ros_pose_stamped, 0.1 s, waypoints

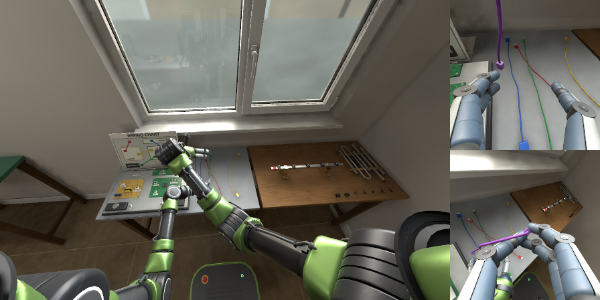R 597 60 1108, 41 -68 -61, -51 -72 47, 0, tips 0 -5 143, 12 13 148, -12 -2 142. L 608 109 861, 79 -22 -57, -27 -96 0, 86, tips 0 54 149, 12 -50 150, -12 -50 150. Base. Camera 112 -4 1668, 67 -5 -74, -7 -100 0
right_pose: {position: {x: 0.5973, y: 0.0597, z: 1.1080}, orientation: {x: 0.878, y: -0.177, z: 0.301, w: 0.327}}
right_gripper: {position: 0.0000}
right_thumb: {thumb_x: 0.0000, thumb_y: -0.0049, thumb_z: 0.1435}
right_index: {index_x: 0.0115, index_y: 0.0127, index_z: 0.1483}
right_middle: {middle_x: -0.0115, middle_y: -0.0023, middle_z: 0.1419}
left_pose: {position: {x: 0.6078, y: 0.1086, z: 0.8612}, orientation: {x: 0.878, y: -0.120, z: 0.459, w: 0.060}}
left_gripper: {position: 0.0864}
left_thumb: {thumb_x: 0.0000, thumb_y: 0.0537, thumb_z: 0.1490}
left_index: {index_x: 0.0115, index_y: -0.0496, index_z: 0.1505}
left_middle: {middle_x: -0.0115, middle_y: -0.0500, middle_z: 0.1505}
base: {forward: 0.0000, left: 0.0000, turn_left: 0.000}

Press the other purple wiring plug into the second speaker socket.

right_pose: {position: {x: 0.5969, y: 0.0592, z: 1.1079}, orientation: {x: 0.878, y: -0.178, z: 0.301, w: 0.326}}
right_thumb: {thumb_x: 0.0000, thumb_y: 0.0216, thumb_z: 0.1262}
right_index: {index_x: 0.0115, index_y: -0.0176, index_z: 0.1325}
right_middle: {middle_x: -0.0115, middle_y: -0.0139, middle_z: 0.1341}
left_pose: {position: {x: 0.6079, y: 0.1092, z: 0.8611}, orientation: {x: 0.879, y: -0.121, z: 0.459, w: 0.053}}
left_gripper: {position: 0.1243}
left_thumb: {thumb_x: 0.0000, thumb_y: 0.0710, thumb_z: 0.1463}
left_index: {index_x: 0.0115, index_y: -0.0709, index_z: 0.1476}
left_middle: {middle_x: -0.0115, middle_y: -0.0702, middle_z: 0.1475}
base: {forward: 0.0005, left: 0.0007, turn_left: 0.000}
